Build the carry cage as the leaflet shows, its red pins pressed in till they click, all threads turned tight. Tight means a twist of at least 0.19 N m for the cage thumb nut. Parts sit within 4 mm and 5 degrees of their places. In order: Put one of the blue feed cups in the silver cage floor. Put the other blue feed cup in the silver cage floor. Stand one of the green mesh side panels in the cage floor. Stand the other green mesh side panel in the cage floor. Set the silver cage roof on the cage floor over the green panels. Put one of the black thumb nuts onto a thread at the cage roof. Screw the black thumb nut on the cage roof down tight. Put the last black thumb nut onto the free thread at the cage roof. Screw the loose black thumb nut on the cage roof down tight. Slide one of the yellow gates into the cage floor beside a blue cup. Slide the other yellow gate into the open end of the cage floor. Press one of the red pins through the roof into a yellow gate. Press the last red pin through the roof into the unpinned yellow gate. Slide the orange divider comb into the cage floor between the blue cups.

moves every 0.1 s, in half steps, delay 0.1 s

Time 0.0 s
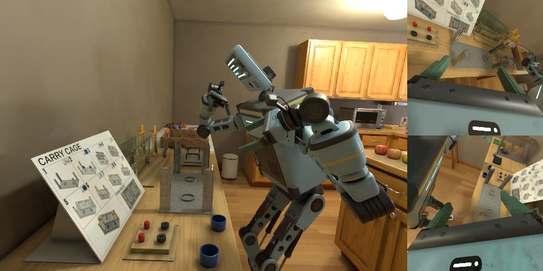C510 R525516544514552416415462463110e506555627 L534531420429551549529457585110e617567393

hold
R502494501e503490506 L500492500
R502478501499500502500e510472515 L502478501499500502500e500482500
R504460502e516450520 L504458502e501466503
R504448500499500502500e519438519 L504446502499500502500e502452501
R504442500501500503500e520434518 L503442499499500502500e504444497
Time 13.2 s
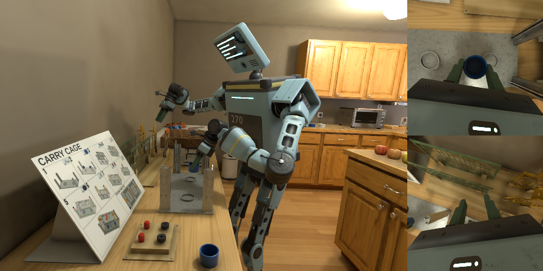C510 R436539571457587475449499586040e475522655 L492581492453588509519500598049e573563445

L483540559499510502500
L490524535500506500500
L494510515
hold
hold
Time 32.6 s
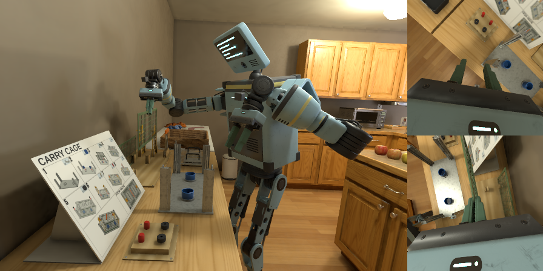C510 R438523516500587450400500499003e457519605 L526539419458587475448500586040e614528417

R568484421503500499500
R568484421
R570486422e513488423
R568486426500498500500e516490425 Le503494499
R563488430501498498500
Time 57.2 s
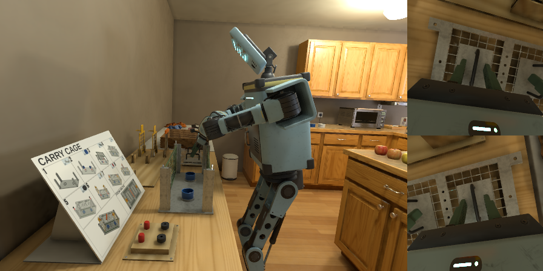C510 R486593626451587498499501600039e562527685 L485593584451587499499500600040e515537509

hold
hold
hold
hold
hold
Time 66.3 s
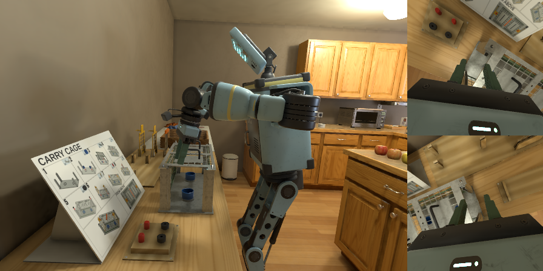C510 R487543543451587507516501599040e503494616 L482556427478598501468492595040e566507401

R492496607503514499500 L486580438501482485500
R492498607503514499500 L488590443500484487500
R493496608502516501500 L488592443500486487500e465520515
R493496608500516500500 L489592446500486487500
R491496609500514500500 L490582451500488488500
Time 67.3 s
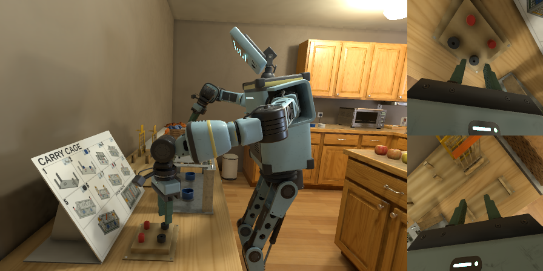C510 R483541601455587521543501590040e526495665 L476592401501600501447500585040e549518408

R493496608502514501500
R493496601502514501500
R493496592502512501500e561504538
R495498568502510501500
R496498541
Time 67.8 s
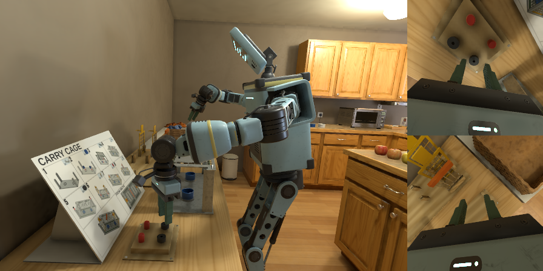C510 R480540628458587527554500584040e545498680 L476592401501600501447500585040e550517408

R499500518
hold
hold
hold
L501504498
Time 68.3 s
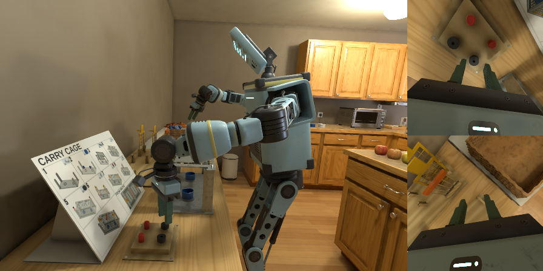C510 R480540634458586528556500583040e549499682 L476592401501600501447500585040e550517408

L501510498
L502518496502498501500
L502522496
L501522498
L500520500
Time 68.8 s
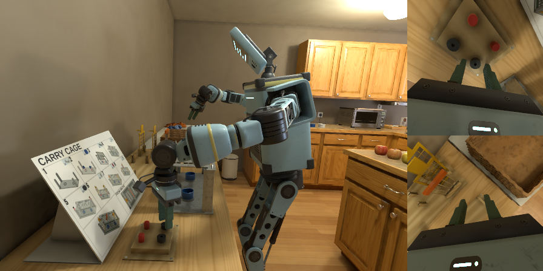C510 R480540634458586528556500583040e548499682 L477596400500600502446499584040e550519408

L500518500
L500512500
hold
hold
L500500500500500500460
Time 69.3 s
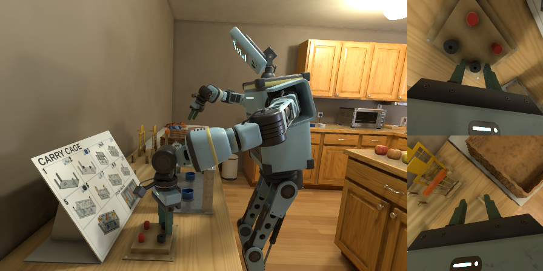C510 R480540634458586528556500583040e548499682 L477599400500600501446499584040e549520409

hold
hold
hold
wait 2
L500492500
L500482500
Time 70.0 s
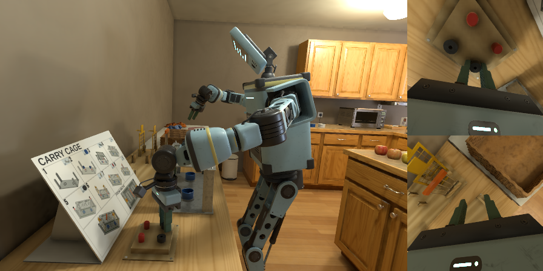C510 R480540634458586528556500583040e548499682 L477599400500600501446499584023e549520409

L500464504500498500500
L498450512500496500500
L497432526500494500500
L498418538500492500500
L496410548500490500500
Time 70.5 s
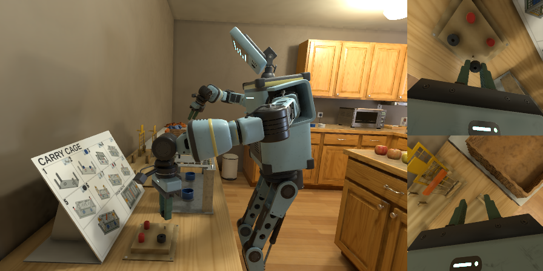C510 R480540634458586528556500583040e548499682 L476588403500600501444499583023e551516407

L496408553500488500500
L495406554500488500500
L496410557501486498500
L496422566501486498500e483474507
L495436575498484499500
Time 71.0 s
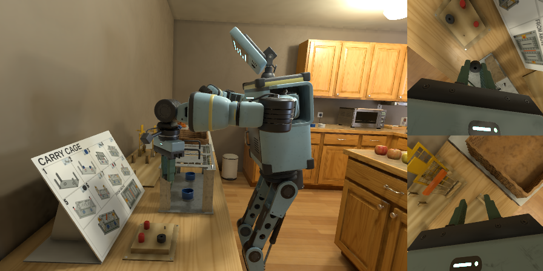C510 R480540634458586528556500583040e548499682 L476563417499600501435498576023e552509406

L494452586500482500500
L493466596500480500500
L493476601501478498500
L492478603500476500500
L492482603500476500500
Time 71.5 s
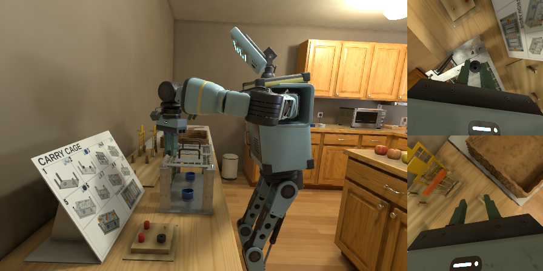C510 R480540634458586528556500583040e548499682 L474552438500600501424499565023e544506410

L492484603500478500500e451490535
L494492602502478501500e452490538
L493498604502478501500
L493502605500476500500
L493506605500476500500
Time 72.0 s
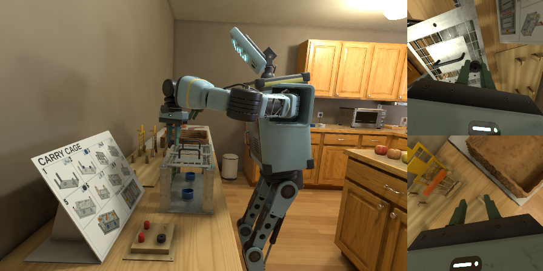C510 R480540634458586528556500583040e548499682 L472548469500600501411499546023e531504420

L493508608500476500500
L493510608502476501500
L493510608502476501500
L492510610500476500500
L491510609500476500500
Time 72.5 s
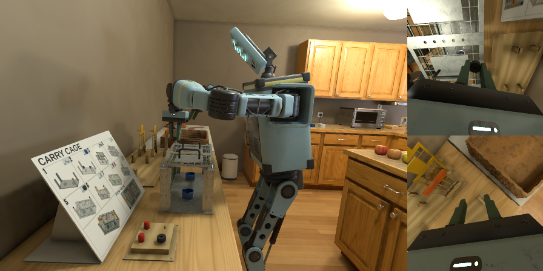C510 R480540634458586528556500583040e548499682 L470550498500600501403499525023e517506438

L493512608502476501500e462498582
L494512602502478501500
L494512595500480500500
L494510570500486500500
L498508542502490501500
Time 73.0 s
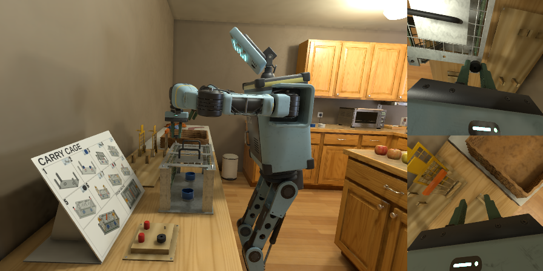C510 R480540634458586528556500583040e548499682 L468553526500600501400500504023e507506460

L499504518
hold
hold
hold
L498502499
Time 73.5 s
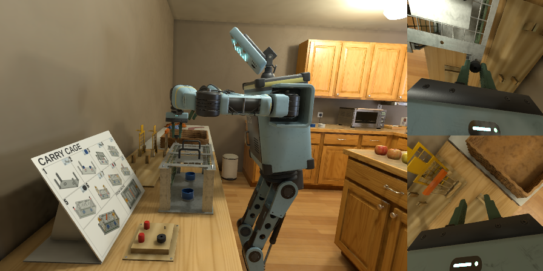C510 R480540634458586528556500583040e548499682 L468554532500600502400500499023e506506465

L497506501
L497510501
L496514503
L497514501
L497514501
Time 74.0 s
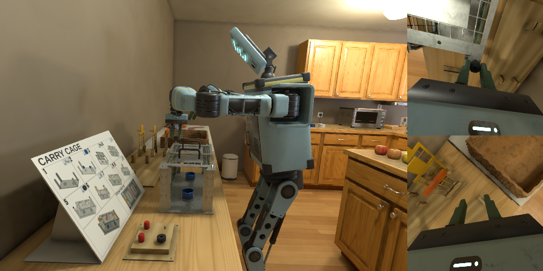C510 R480540634458586528556500583040e548499682 L467557532500600502400500499023e506507465

L498514499
L500514500
L500512500
L500510500
hold
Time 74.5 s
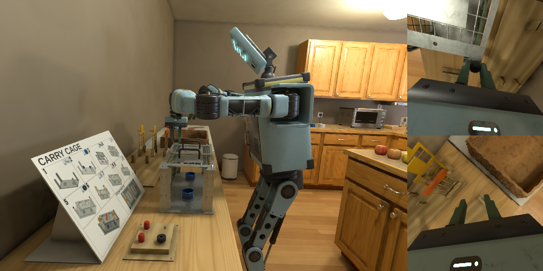C510 R480540634458586528556500583040e548499682 L467560532500600502400500499023e506509465

hold
L500502500498544499500
L500502500498590499500
L500502500500608500500
L500502500500610500500
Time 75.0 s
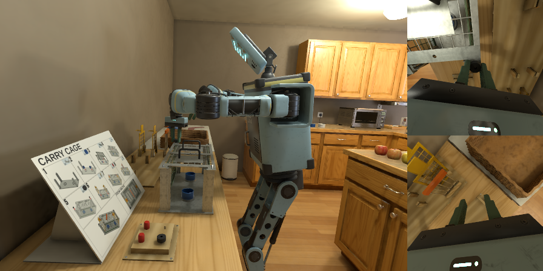C510 R480540634458586528556500583040e548499682 L467560532500600501408500540023e506509466

L500502500500610500500
L498502499502608501500
L497502501502608501500
L497502501500602500500
L499502502499566502500
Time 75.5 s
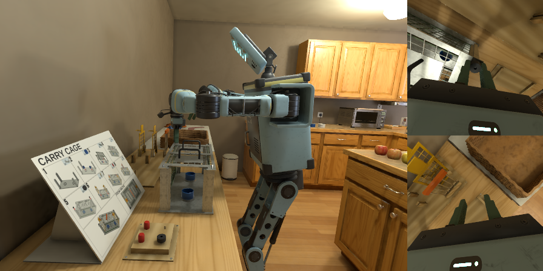C510 R480540634458586528556500583040e548499682 L467560532501600501483499598022e506509465

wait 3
L500502500
hold
hold
L500502500500546500500
L500502500500590500500
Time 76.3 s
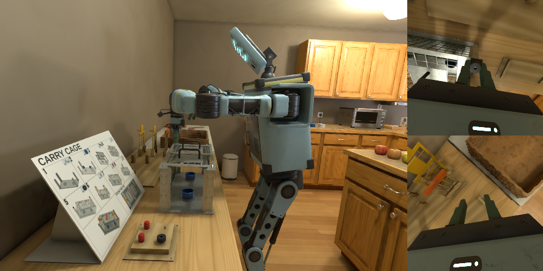C510 R480540634458586528556500583040e548499682 L467560532500600501502499600022e506508465

L500502500500606500500
L500502500500606500500
L500502500500608500500
L500502500500608500500
L500502500500608500500
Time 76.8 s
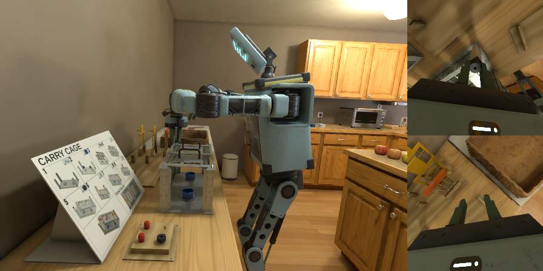C510 R480540634458586528556500583040e548499682 L467560532500600501580500559022e506508465

L500502500500608500500
L500502500500608500500
L500502500500608500500
L500502500500608500500
L500502500500608500500
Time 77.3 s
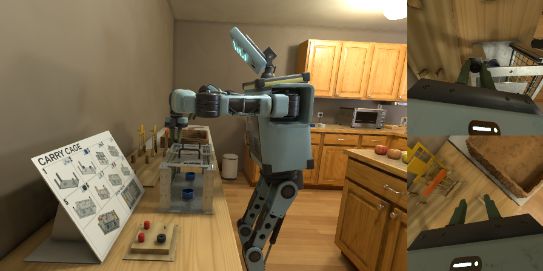C510 R480540634458586528556500583040e548499682 L467560532500600501597501474022e506508465

L500502500500608500500
L500502500500608500500
L500502500500608500500
L500500500500608500500
L500500500499608502500
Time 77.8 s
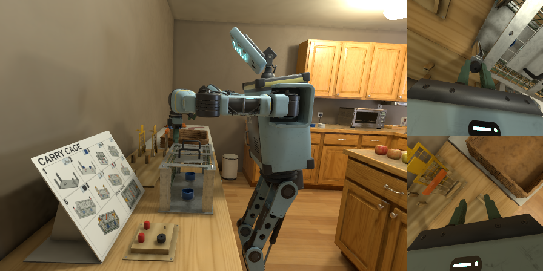C510 R480540634458586528556500583040e548499682 L467560532500600502521501402022e506507465

L500500500499608502500
L500500500500608500500
L500500500500600500500
L500500500500564500500
hold
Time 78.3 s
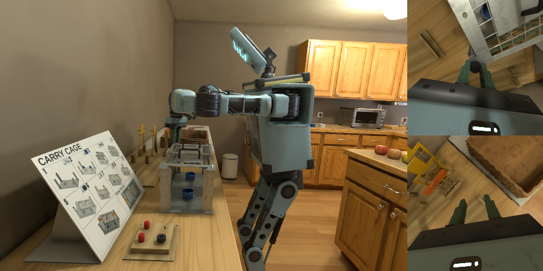C510 R480540634458586528556500583040e548499682 L467560532500600501430501428022e506507465

L500500500500504500500
hold
hold
L500500500500500500513
hold
hold
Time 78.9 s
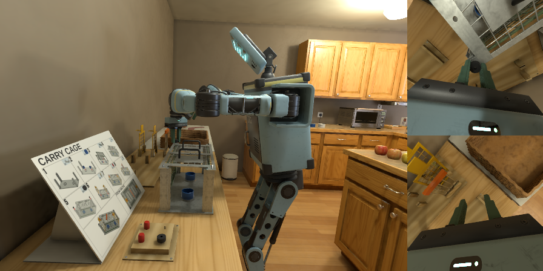C510 R480540634458586528556500583040e548499682 L467560532500600501423501436025e506507466

hold
L500500500500492500500
L500500500500454500500
L500500500500414500500
L500502500500394500500
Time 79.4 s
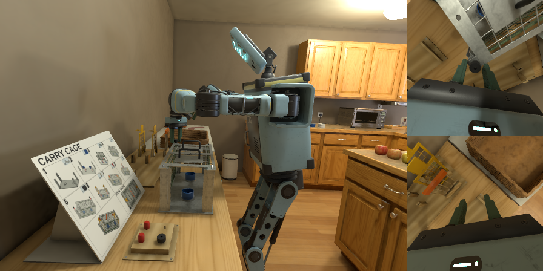C510 R480540634458586528556500583040e548499682 L467560532500600501433501426035e506507466

L500502500500390500500
L499500497500388500500
L499500497500390500500
L501500498500388500500
L500500500500390500500e500494500
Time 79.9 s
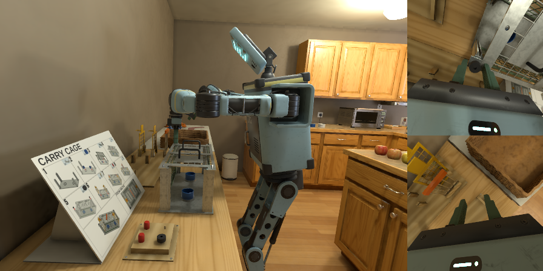C510 R480540634458586528556500583040e548499682 L467560532500600501527501404035e506508465

L500500500500388500500
L500500500500390500500
L503500499501390498500
L503500499500390500500
L500500500500388500500
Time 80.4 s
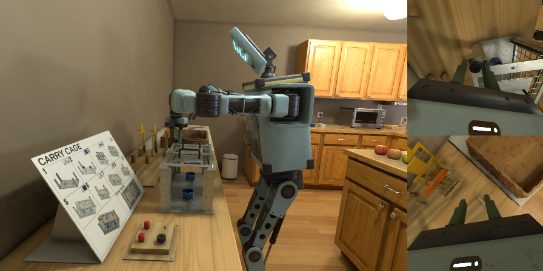C510 R480540634458586528556500583040e548499682 L467560531500600501596500473035e506508465

L500500500500388500500
L500500500500388500500
L502500501500388500500
L502500501500390500500
L500500500500390500500
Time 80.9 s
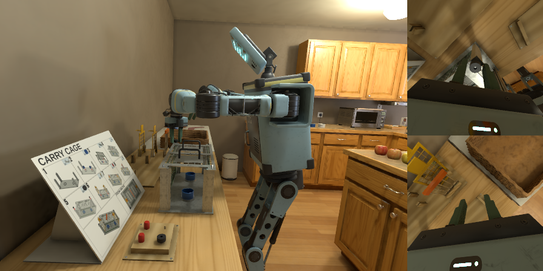C510 R480540634458586528556500583040e548499682 L467560532500600501573499569035e506508465

L500502500500390500500
L499500502500388500500
L499500502500388500500e499496502
L499500502500388500500
L500500500500390500500
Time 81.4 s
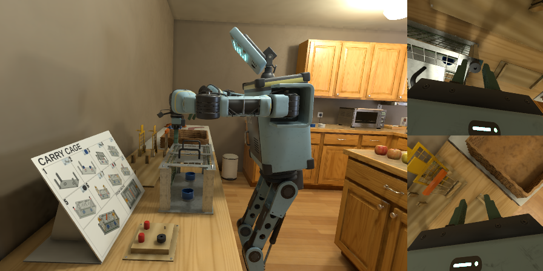C510 R480540634458586528556500583040e548499682 L467560532500600501479499598035e506509465

L500500500500390500500
L500500500500388500500
L499500502500388500500
L499500502501390498500
L500500500501396498500
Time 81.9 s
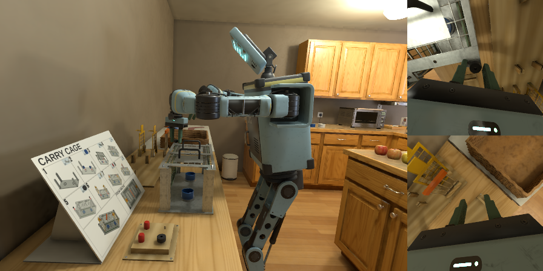C510 R480540634458586528556500583040e548499682 L467560532500600501405500532035e506509466

L500500500500434500500
hold
L500500500500496500500
L500500500500500500465
hold
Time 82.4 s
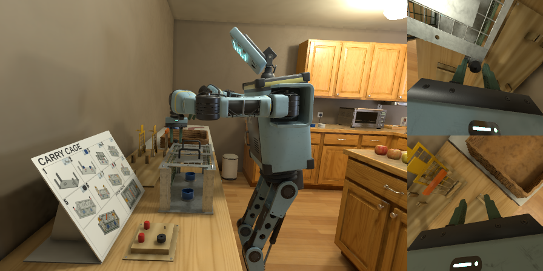C510 R480540634458586528556500583040e548499682 L467560532500600501401500483035e506510466

hold
hold
hold
hold
L500500500500546500500
L501500498500592500500
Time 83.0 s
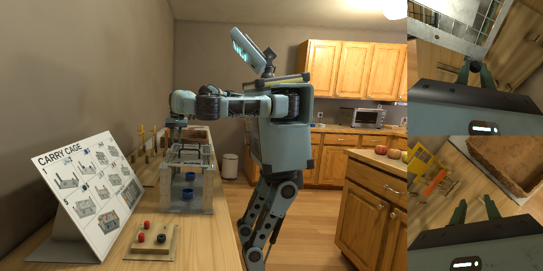C510 R480540634458586528556500583040e548499682 L467560532500600501401500483024e506510466

L501500498500610500500
L501500498500610500500
L501500498500610500500
L501500498499610502500
L501500498499610502500
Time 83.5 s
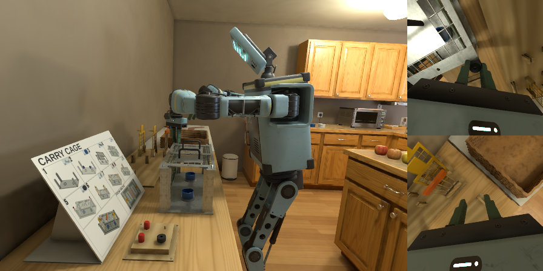C510 R480540634458586528556500583040e548499682 L467560532500600501429499570024e506509465

L501500498500612500500
L501500498500612500500
L500500500500610500500
L500500500500610500500
L500500500500610500500
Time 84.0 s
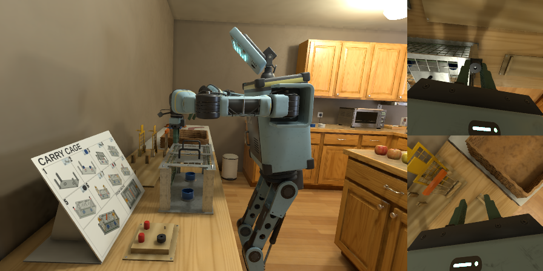C510 R480540634458586528556500583040e548499682 L467560532500600501522499597024e506509465

L500500500500612500500
L500500500500612500500
L500500500500612500500
L500500500500610500500
L500500500500612500500
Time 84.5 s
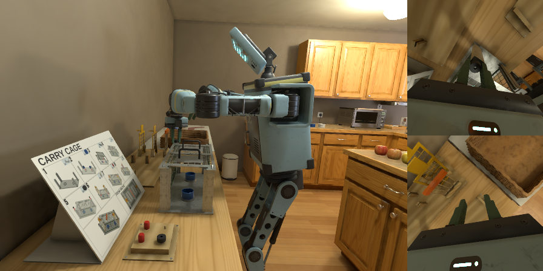C510 R480540634458586528556500583040e548499682 L467561531500600501595500531024e506508465

L500500500500612500500
L500500500500612500500
L500500500500610500500
L499500502500610500500
L500500500500612500500
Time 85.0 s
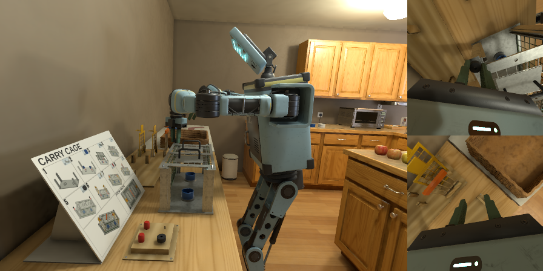C510 R480540634458586528556500583040e548499682 L467561531500600501576501435024e506508465

L502500501500612500500
L502498501500610500500
L502498501500610500500
L502498501500610500500
L502498501500612500500
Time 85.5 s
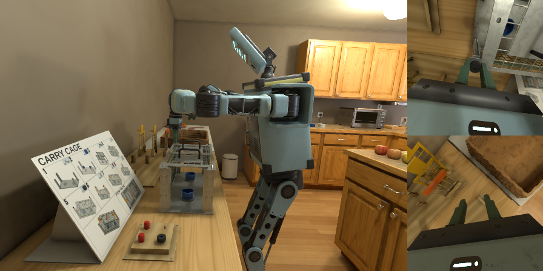C510 R480540634458586528556500583040e548499682 L466561532500600501495501400024e506507466

L502498501500604500500
L502498501500566500500
L500498500500524500500
hold
hold
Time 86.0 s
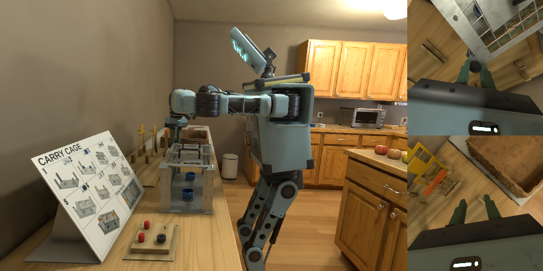C510 R480540634458586528556500583040e548499682 L467561532500600501424501435024e506507466

hold
hold
hold
L501496498
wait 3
L500496500500500500511
hold
hold
R500502500500502500500
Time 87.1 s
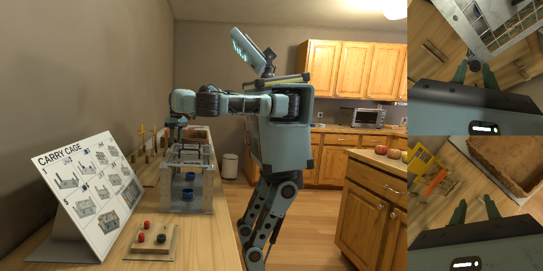C510 R480540634458586528556500583040e548499682 L466560532500600501424501435035e506507466

L500502500500476500500
L500502500500432500500
L501500498500400500500
L501500498500390500500
L499500497500390500500
